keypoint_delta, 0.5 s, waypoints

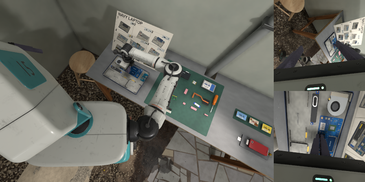R -41 911 478, 0 100 0, 52 1 85, 4. L -563 679 414, 60 74 30, 58 -66 48, 128. Base. Camera 940, 3 95 32, 100 -3 0

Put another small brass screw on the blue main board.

R501507499502501504497501496 L500500500500500500500500500 B500500500
